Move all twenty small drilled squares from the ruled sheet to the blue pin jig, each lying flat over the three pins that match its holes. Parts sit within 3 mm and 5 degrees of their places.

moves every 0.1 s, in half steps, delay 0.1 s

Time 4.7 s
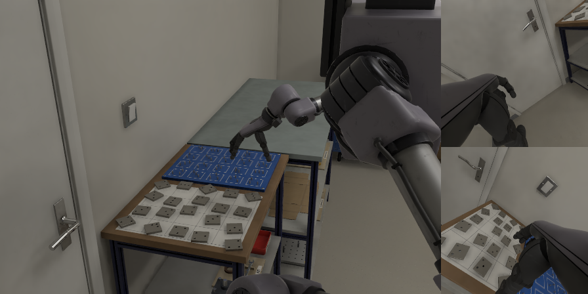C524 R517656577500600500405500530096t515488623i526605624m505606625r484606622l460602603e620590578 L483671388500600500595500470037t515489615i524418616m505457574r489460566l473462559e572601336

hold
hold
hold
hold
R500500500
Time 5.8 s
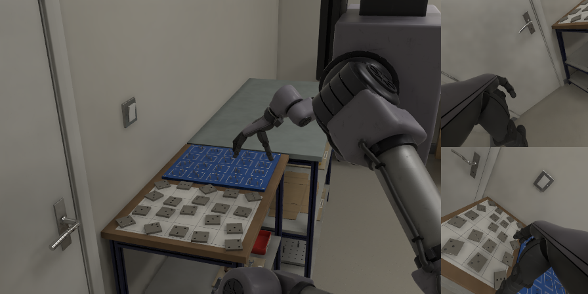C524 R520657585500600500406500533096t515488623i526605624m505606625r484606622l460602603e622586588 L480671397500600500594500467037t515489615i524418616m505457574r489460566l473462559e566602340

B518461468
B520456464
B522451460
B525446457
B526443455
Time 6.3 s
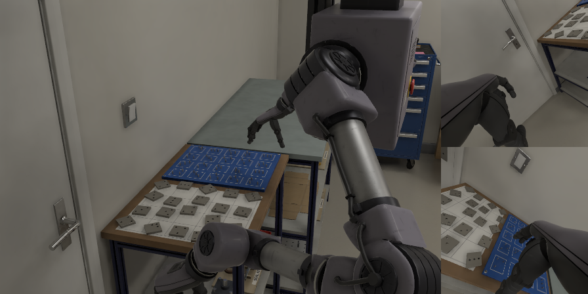C524 R534658615500600500411500545096t515488623i526605624m505606625r484606622l460602603e636586605 L471671433500600500589500455037t515489615i524418616m505457574r489460566l473462559e549602367

B526440452
B527438450
B528435448
B528435448
B528435448
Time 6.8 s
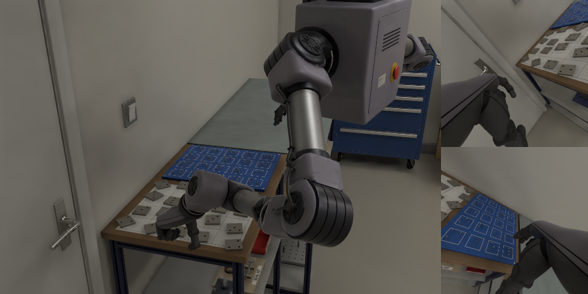C524 R562657656500600500420500560096t515488623i526605624m505606625r484606622l460602603e660586627 L466671489500600500580500440037t515489615i524418616m505457574r489460566l473462559e531602409

B529435448
B528437449
B528437450
B526440452
B525443455
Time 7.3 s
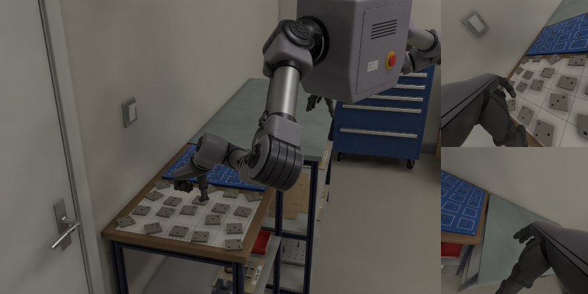C524 R600657693500600500434500575096t515488623i526605624m505606625r484606622l460602603e690586645 L473671548500600500566500425037t515489615i524418616m505457574r489460566l473462559e521602457

B524447458
B522452461
L499500498 B520455463
B518460468
B515467474
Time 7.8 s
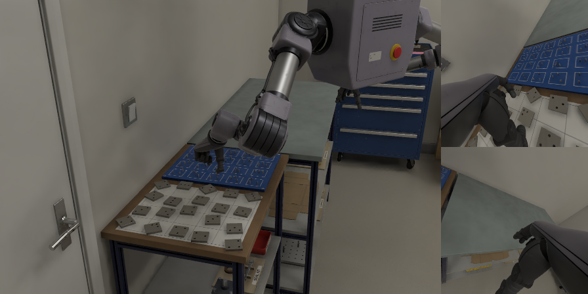C524 R635657717500600500446500584096t515488623i526605624m505606625r484606622l460602603e716586655 L487672593500600500554500416037t515489615i524418616m505457574r489460566l473462559e520602496

B513473478
B510479482
B507486488
B504492494
hold
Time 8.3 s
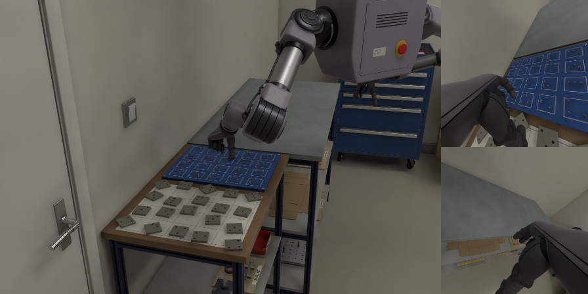C524 R653657726500600500453500588096t515488623i526605624m505606625r484606622l460602603e730585659 L496672615500600500547500412037t515489615i524418616m505457574r489460566l473462559e521602515

hold
hold
hold
hold
hold
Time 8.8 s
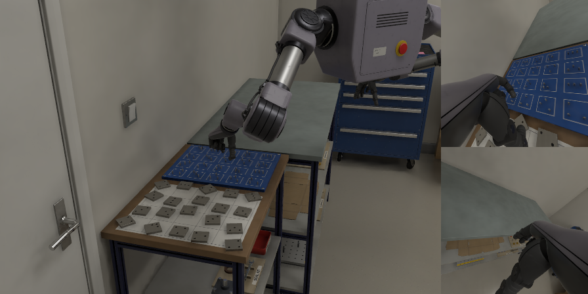C524 R654657726500600500453500588096t515488623i526605624m505606625r484606622l460602603e730586659 L497672615500600500547500412037t515489615i524418616m505457574r489460566l473462559e521602516

L493502498500496500500
L485508493501492497500
L470516485501486497500
L454522478501478497500
L442528471502470495500
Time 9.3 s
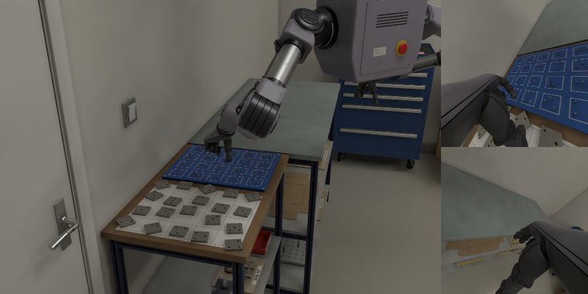C524 R654657726500600500453500588096t515488623i526605624m505606625r484606622l460602603e730585659 L492674613502600501554500416037t515489615i524418616m505457574r489460566l473462559e518599516

L430534467504464494500
L427536466505464496500
L427536466505462496500
L426536464504462494500
L427536466505464496500
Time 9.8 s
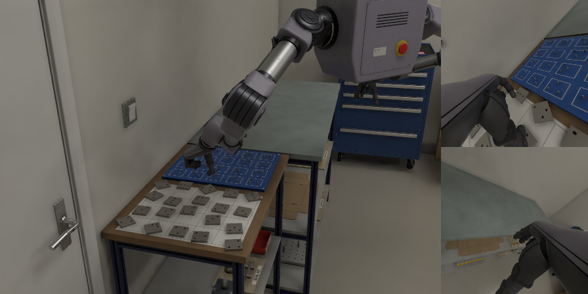C524 R654657726500600500453500588096t515488623i526605624m505606625r484606622l460602603e730585659 L473683605506600506579499438037t515489615i524418616m505457574r489460566l473462559e509594518

L427536466505464496500
L429538465505462496500
L436540469504466499500
L447546474504472501500
L464538483503482501500
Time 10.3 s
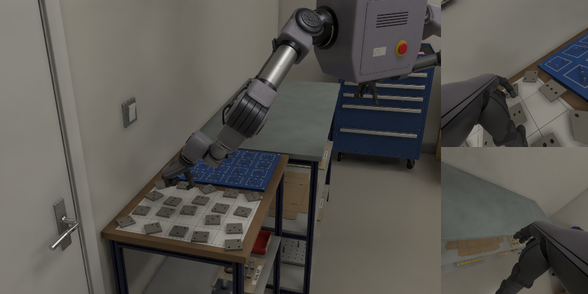C524 R654657726500600500453500588096t515488623i526605624m505606625r484606622l460602603e730585659 L454694596507599513594498467037t515489615i524418616m505457574r489460566l473462559e510602522

L478524491500488500500
L488512496500494500500
L495506498
hold
hold
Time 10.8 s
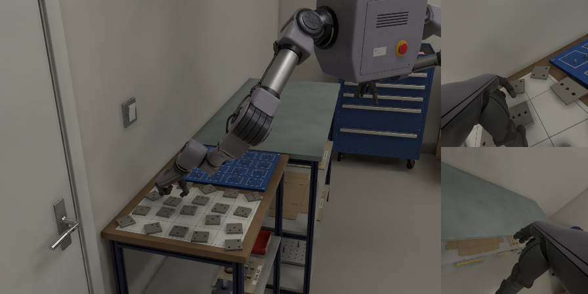C524 R654657726500600500453500588096t515488623i526605624m505606625r484606622l460602603e730586659 L449699594506599514597498474037t515489615i524418616m505457574r489460566l473462559e514609525

hold
L500502500500498500500
L500508500
L502510499
L502512499
L499512498
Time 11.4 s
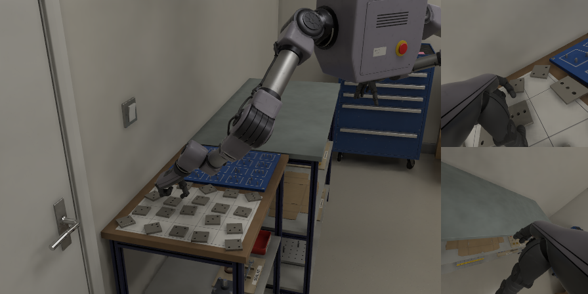C524 R654657726500600500453500588096t515488623i526605624m505606625r484606622l460602603e730585659 L449700594506599515597498475037t515489615i524418616m505457574r489460566l473462559e515610526

L500510500
L500508500
L500506500
L500506500
L500506500
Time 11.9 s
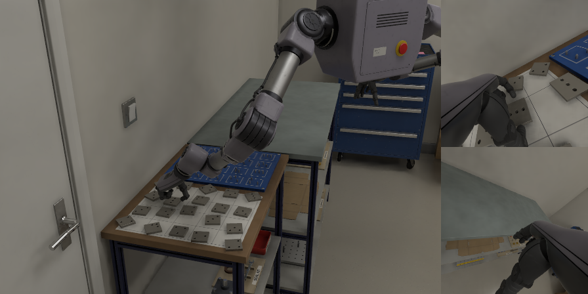C524 R654657726500600500453500588096t515488623i526605624m505606625r484606622l460602603e730585659 L449703594506599514597498475037t515489615i524418616m505457574r489460566l473462559e516613527

L500506500
L500504500
L500504500
L500506500
L500506500
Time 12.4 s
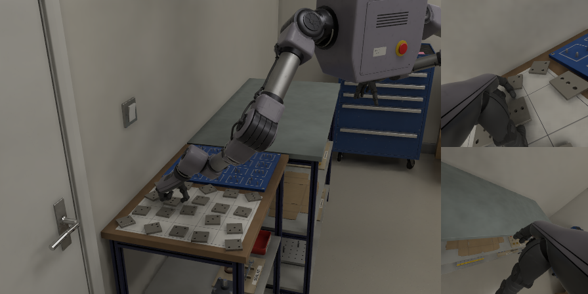C524 R654657726500600500453500588096t515488623i526605624m505606625r484606622l460602603e730585659 L449704594506599514597498475037t515489615i524418616m505457574r489460566l473462559e517614528

L500506500
L500506500
L500506500
L500500500
L502500499
hold
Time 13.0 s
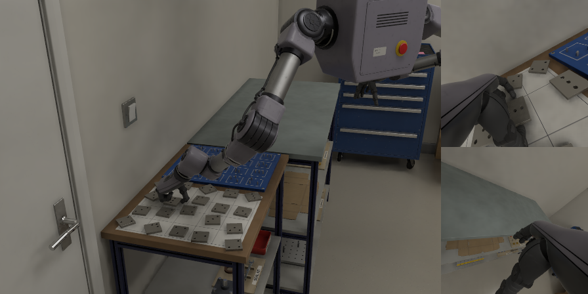C524 R654657726500600500453500588096t515488623i526605624m505606625r484606622l460602603e730585659 L449705594506599515597498475037t515489614i524418616m505457574r489460566l473462559e518615529

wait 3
L500504500
L500508500t500498498i500501498
L502514499t500495494i500505494
L502518499
L501520497t500495497i500505497
L501520497t500500501i500501500
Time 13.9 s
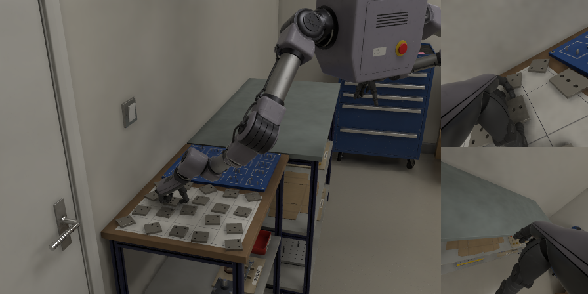C524 R654657726500600500453500588096t515488623i526605624m505606625r484606622l460602603e730585659 L449707594506599515597498475031t516485609i524422610m505457574r489460566l473462559e519617530

Lt500491500i499509499m500500498r500500498l500500499
Lt501481497i499517495m500500497r500500497l500500497
Lt502474494i498523491m500500497r500500497
Li498521492m500500497r500500497l500500497
L502504495t502475494m500500497r500500497l500500498
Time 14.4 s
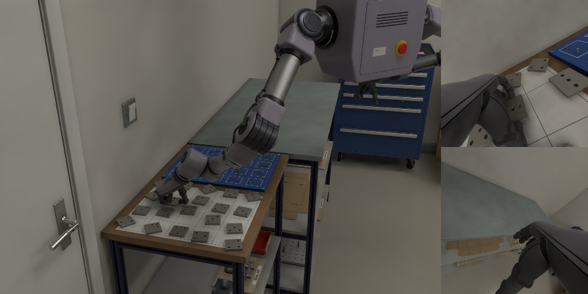C524 R654657726500600500453500588096t515488623i526605624m505606625r484606622l460602603e730586659 L449707594506599515597498475028t516484608i524425608m505456572r489460563l473462557e519617531

L503492497t502476494m500500497r500500497l500500498
L506476500501502502500t502479494i498520492m500500497r500500497l500500498
L511460509501508502500t503482495i499517493m500500497r500499497l500499498
L525458517500516500500t504485496i499515495m500500497r500499497l500499498
L543462526500522500500t503487497i499513496m500500497l500499498
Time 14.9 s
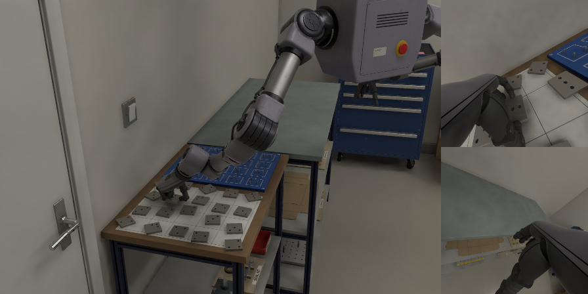C524 R654657726500600500453500588096t515488623i526605624m505606625r484606622l460602603e730585659 L450703594506599514596498473027t514482609i524424609m505456567r489460559l473462554e517613527

L556474534500528500500t503489497i499512496r500499498l500499498
L562482540499534498500t502490497i499511496m500499498
L565492541501536497500i499510497r500498499l500499499
L565496541502536499500t502490497m500499499
L565498541500536500500t502491497i499509497
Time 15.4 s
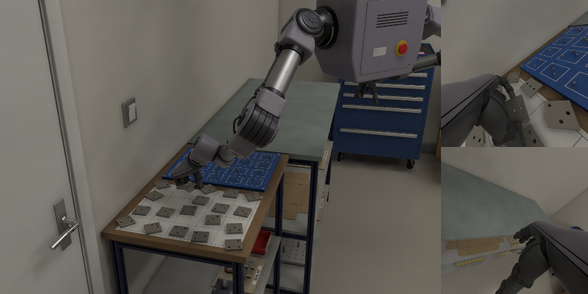C524 R654657726500600500453500588096t515488623i526605624m505606625r484606622l460602603e730585659 L466696603510599512585498448028t515483609i523425609m505456563r488458556l472460551e519609523

L565498541500538500500t502491498
L565500541499536498500
L565500541499536498500t502491498i499508498
L566498543502536499500
L565498541502536499500
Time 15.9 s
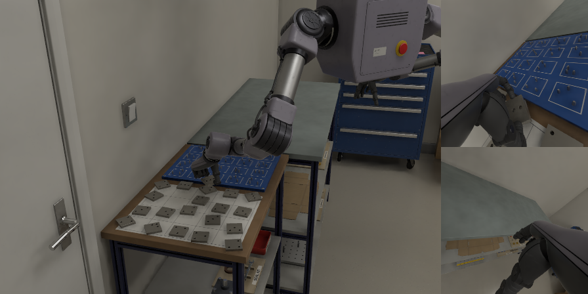C524 R654657726500600500453500588096t515488623i526605624m505606625r484606622l460602603e730586659 L484696614513599508563498422028t515483609i523425609m505455563r488457556l472460551e528617525

L567500541499536498500
L565500541499536498500
L565498541499536498500
L564498539499536498500
L565500541499536498500
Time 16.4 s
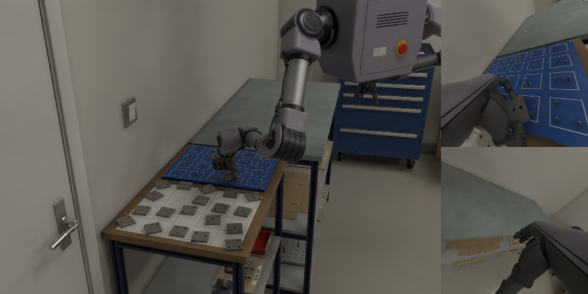C524 R654657726500600500453500588096t515488623i526605624m505606625r484606622l460602603e730586659 L502696625515599503533498406028t515483609i523425609m505455563r488457556l472460551e539626532

L567500542499536498500
L567500542499536498500
L565500541500536500500
L557500537500532500500
L551500531499526498500
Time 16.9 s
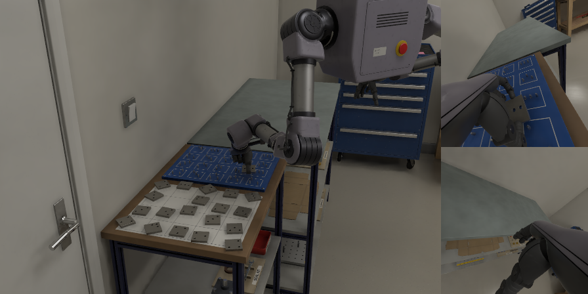C524 R654657726500600500453500588096t515488623i526605624m505606625r484606622l460602603e730586659 L520696636515599498500498400028t515483609i523425609m505455563r488457556l472460551e553636545

L535506522499518498500
L522510514499512498500
L511508507
L503504503500502500500
hold
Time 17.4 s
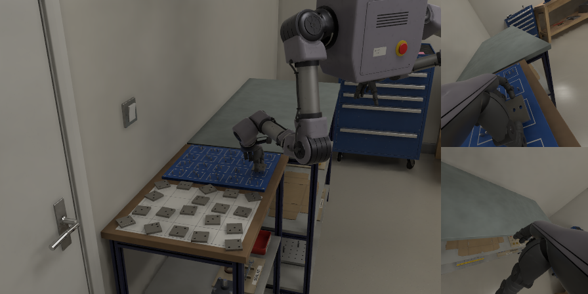C524 R654657726500600500453500588096t515488623i526605624m505606625r484606622l460602603e730586659 L529698642515599495484498401028t515483609i523425609m505455563r488457556l472460551e561639555

hold
hold
L500500500494500502500
L501502504482500508500
L504504505478500510500
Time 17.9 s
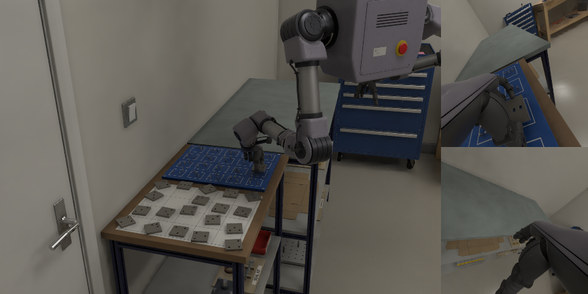C524 R654657726500600500453500588096t515488623i526605624m505606625r484606622l460602603e730585659 L529698641513599492483494402028t515483609i523425609m505455563r488457556l472460551e562639556

L504504505
L499506498
L497506499
L501508502
L501508502
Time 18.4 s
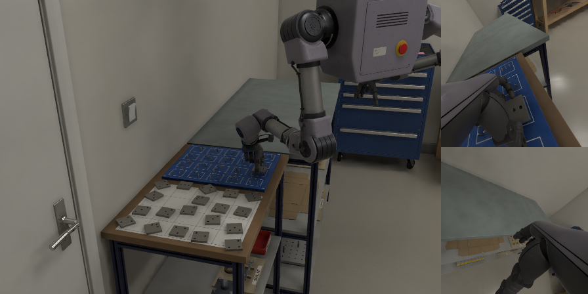C524 R654657726500600500453500588096t515488623i526605624m505606625r484606622l460602603e730585659 L529700642510598484484486402028t515483609i523425609m505455563r488457556l472460551e566641563

L500508500
L500508500
L500508500
L500508500
L500506500
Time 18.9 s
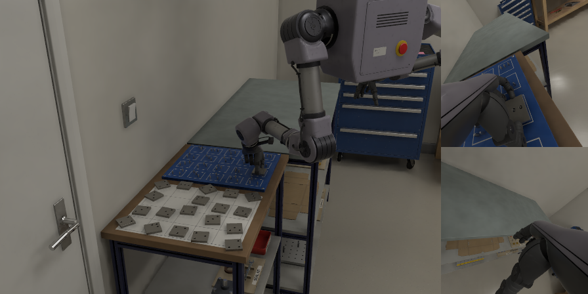C524 R654657726500600500453500588096t515488623i526605624m505606625r484606622l460602603e730585659 L529703642510598484484486402028t515483609i523425609m505455563r488457556l472460551e566641563

hold
L500500500
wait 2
L500498500t501496499i499504499
L500494500t500501500i500501500
L500492500504500499500i500499500
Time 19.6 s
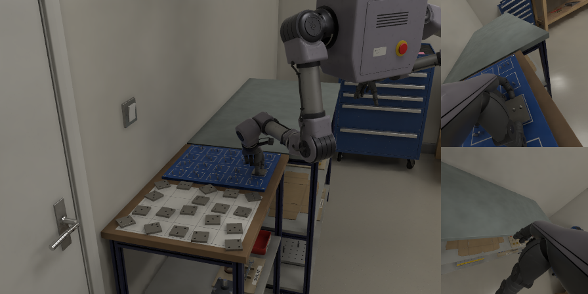C524 R654657726500600500453500588096t515488623i526605624m505606625r484606622l460602603e730585659 L529703642510598484484486402028t515483609i523425609m505455563r488457556l472460551e566641563

L499488498508500497500t500501500
L499484496513500494500t500502500i500498500m500500501
L499478498518500492500t500504503i500495504m500501505r500502504l500501504
L494476496513496494500t500505505i500494507m500502507r500501505
L487478492505492496500m500501507r500501505l500501505
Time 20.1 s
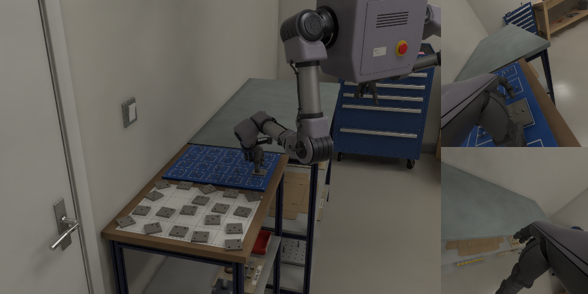C524 R654657726500600500453500588096t515488623i526605624m505606625r484606622l460602603e730585659 L529698642514599495484497401033t515487611i524421612m505456566r488458558l472461553e562640557

L474486486502484499500t500502503m500500506r500501506l500501504
L458494476500476500500l500501504
L444500466500470500500m500500503r500501504
L437500464500466500500r500501502
L436500463500464500500
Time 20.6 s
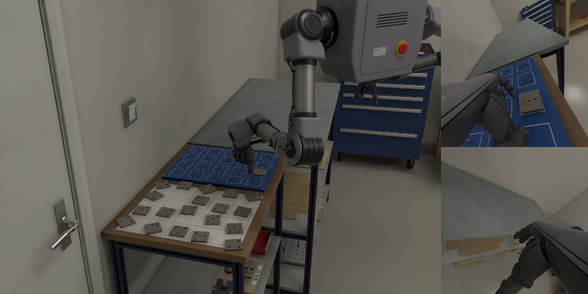C524 R654657726500600500453500588096t515488623i526605624m505606625r484606622l460602603e730585659 L519696636516599499504498400037t515490615i524418616m505457574r489459565l473462559e553636546

L434500461501462502500
L434502461501462502500
L436502463500462500500
L436500463501462502500
L435500463499462503500
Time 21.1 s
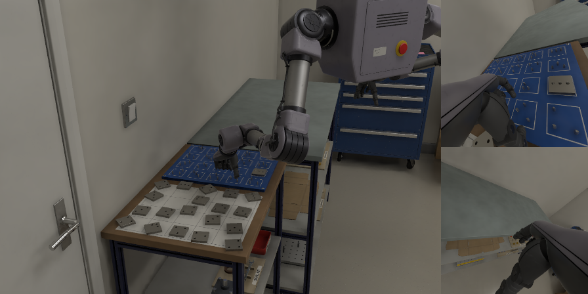C524 R654657726500600500453500588096t515488623i526605624m505606625r484606622l460602603e730585659 L501696626516599505539498408037t515490615i524418616m505457574r489460566l473462559e540627533

L436502461498462501500
L436502463501464502500
L442504465501468502500
L452508472499472503500
L466520480498480501500
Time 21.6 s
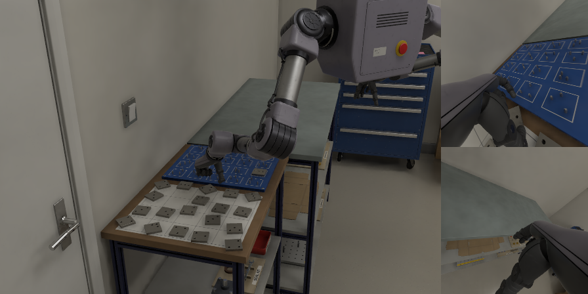C524 R654657726500600500453500588096t515488623i526605624m505606625r484606622l460602603e730585659 L484696617513599509566498425037t515490615i524418616m505457574r489460566l473462559e530620527

L481530488500486500500
L490522495
L495508498
L497502499
hold
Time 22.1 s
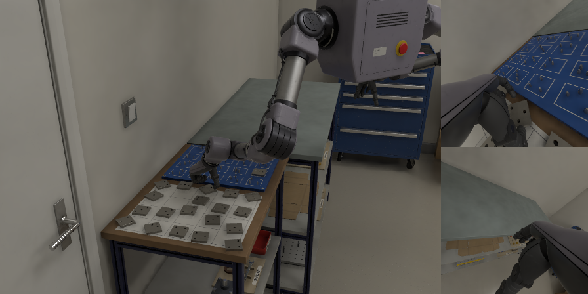C524 R654657726500600500453500588096t515488623i526605624m505606625r484606622l460602603e730585659 L480701614513599510572498431037t515490615i524418616m505457574r489460566l473462559e530621528

hold
hold
L500512500
L500524500
L500526500
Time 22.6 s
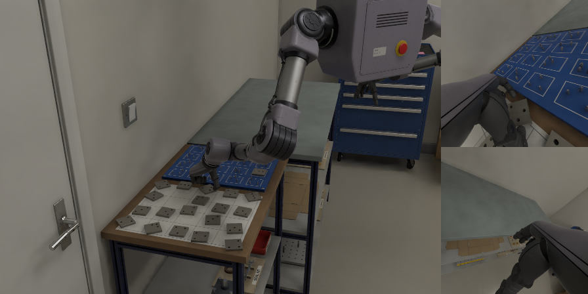C524 R654657726500600500453500588096t515488623i526605624m505606625r484606622l460602603e730585659 L480703614513599510572498431037t515490615i524418616m505457574r489460566l473462559e531622529

L500520500t500498498i500501498
L500516500t501495493i500505493
L501518497
L501520497t500495496i500505496
L502518499t500499500i500501500
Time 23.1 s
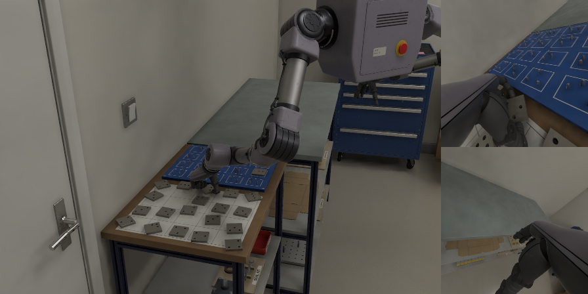C524 R654657726500600500453500588096t515488623i526605624m505606625r484606622l460602603e730586659 L480707615512599511572498431030t516485608i524422609m505457574r489460566l473462559e534625532

L501516497t500491500i500509499m500500498r500500499l500500499
Lt501482497i499518495m500500497r500500497l500500497
L503516497498498501500t501474494i498524491m500500497
L503514497m500500497r500500497l500500498
L503504497t501474493m500500497r500500497l500500498
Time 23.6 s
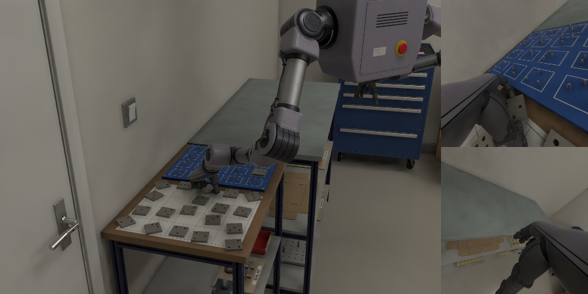C524 R654657726500600500453500588096t515488623i526605624m505606625r484606622l460602603e730586659 L479707615512599510573498431028t516484608i524424608m505457571r489460563l473462556e534625533

L503492497m500500497l500500498
L501478497t502477493i498522491m500500497r500500497l500500498
L498464501t504480494i499519492m500500497l500499498
L498460507500498500500t504483495i499517494m500500497r500499497l500499498
L497466516500492500500t504485496i499515495m500500497l500499498
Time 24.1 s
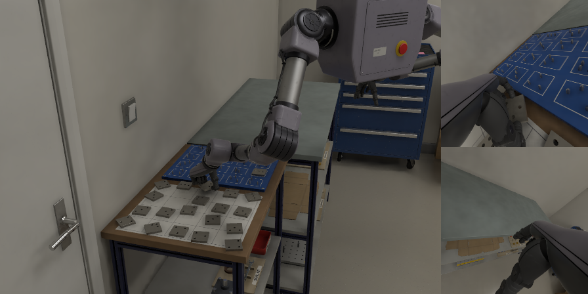C524 R654657726500600500453500588096t515488623i526605624m505606625r484606622l460602603e730585659 L480702615512599510573498432027t514483609i524424609m505457566r489460559l473462553e532623530

L495472534500484500500t503487496i499514495r500499498l500499498
L493478553500476500500t502488497i499513496m500499498r500499499
L492488570500470500500i499512496r500499499l500499499
L491496577500464500500t502488497m500499499r500499499
L488498582500462500500r500499499
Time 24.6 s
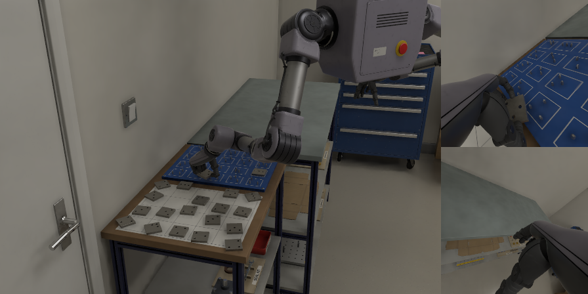C524 R654657726500600500453500588096t515488623i526605624m505606625r484606622l460602603e730586659 L478696628510599512586498448028t515483609i524424609m505456563r488458556l472460551e536630539

L489498584501462502500
L489498584501462502500
L489500580500462500500
L491500573498466501500
L492502562498472501500
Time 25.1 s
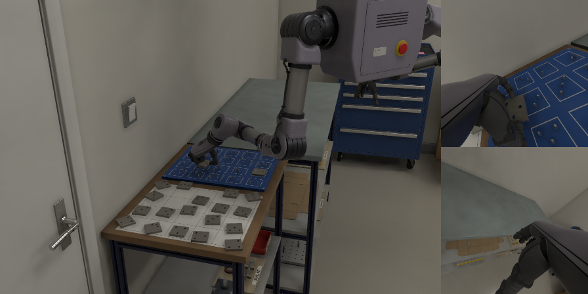C524 R654657726500600500453500588096t515488623i526605624m505606625r484606622l460602603e730586659 L475696650505599515598497482028t515483609i524424609m505455563r488457556l472460551e545643569

L494506544500480500500
L496510527501486502500
L498508513
L499504504500498500500
hold
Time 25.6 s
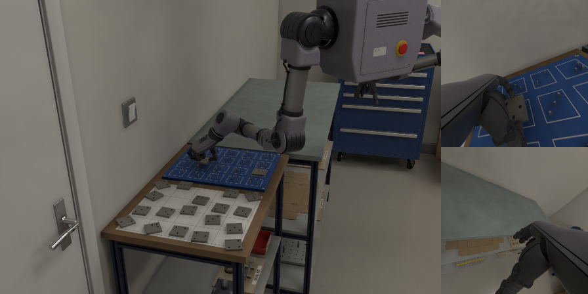C524 R654657726500600500453500588096t515488623i526605624m505606625r484606622l460602603e730586659 L474698659503599516600498496028t515483609i524424609m505455563r488457556l472460551e547644585

hold
hold
L500500500
L501504502496502499500
L501508504494502500500
L499510504496502499500
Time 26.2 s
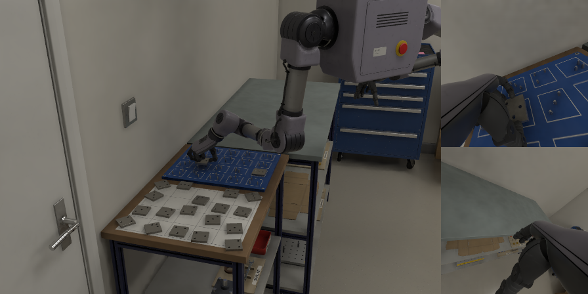C524 R654657726500600500453500588096t515488623i526605624m505606625r484606622l460602603e730585659 L474699659503599514600498496028t515483609i524424609m505455563r488457556l472460551e547644586

L498510501
L499510498
L500508500
L500510500
L500510500
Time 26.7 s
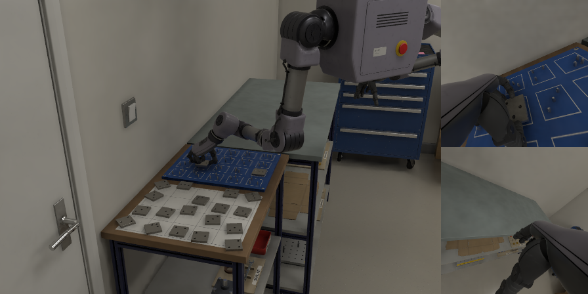C524 R654657726500600500453500588096t515488623i526605624m505606625r484606622l460602603e730585659 L474702659503599512600497495028t515483609i524424609m505455563r488457556l472460551e546643587

L500510500
L500510500
hold
L500502500
hold
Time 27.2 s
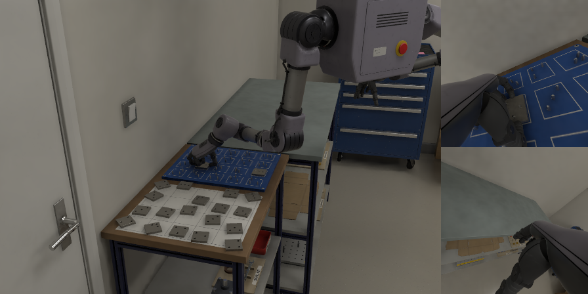C524 R654657726500600500453500588096t515488623i526605624m505606625r484606622l460602603e730585659 L474704659503599512600497495029t515483609i524424609m505455563r488457556l472460551e546643588

hold
L502500499t502491498i499509497
L502496499t501497500i500503500
L500492500t500501500i500500501
L500488500502500499500i500499500
L500482500504498501500t500501500
L499478498505496502500t500502500i500499501m500500501
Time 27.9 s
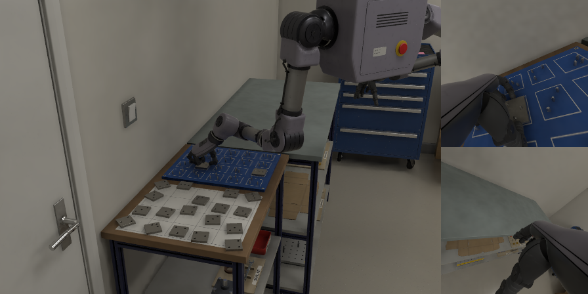C524 R654657726500600500453500588096t515488623i526605624m505606625r484606622l460602603e730585659 L474702659503599513600497495030t516484609i524423610m505455563r488457556l472460551e546643587

L494472494503496501500t500505505i500495506m500501505r500502505l500501504
L487472487500494500500i500495507m500500506r500501505l501503505
L472482474500486500500i500497504m500500506r500500506l501502506
L457494462500478500500t500501502m500500506r500501505l500501505
L442498448500472500500m500501505r500501505
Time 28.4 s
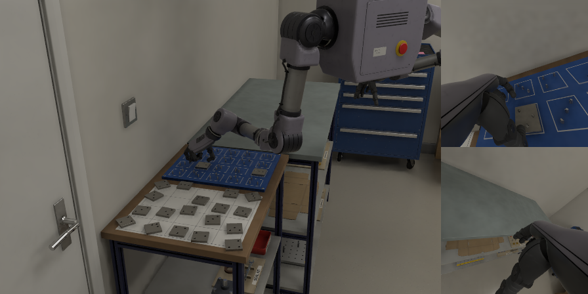C524 R654657726500600500453500588096t515488623i526605624m505606625r484606622l460602603e730585659 L469696655501599515600498504037t515489614i524418616m505456570r488458562l473462557e545643584

L435498440500470500500r500501503l500500502
L431500435500468500500
L433500434500466500500m500500501
L432498437500466500500
L435500440498468501500
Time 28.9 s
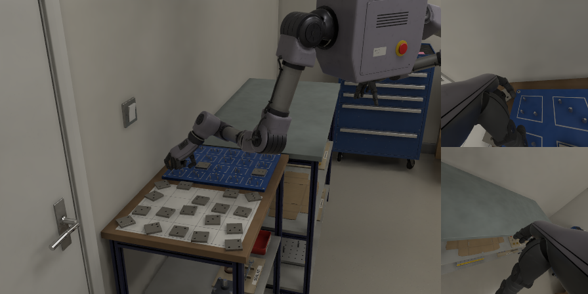C524 R654657726500600500453500588096t515488623i526605624m505606625r484606622l460602603e730585659 L451696638497599516594498533037t515489615i524418616m505457574r489460565l473462559e531641577

L439502445498472501500
L450508454500476500500
L466518467500482500500
L478526480498488501500
L490520491
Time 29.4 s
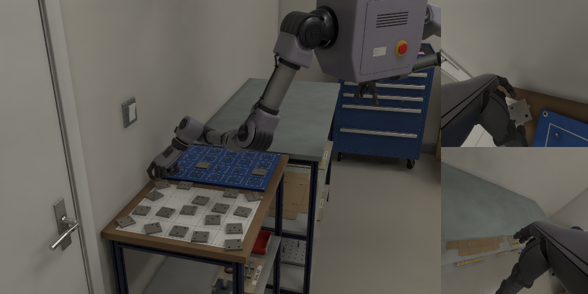C524 R654657726500600500453500588096t515488623i526605624m505606625r484606622l460602603e730585659 L437699626494599515584497554037t515489615i524418616m505457574r489460565l473462559e520637575

L496510495
hold
hold
hold
hold
L500514500
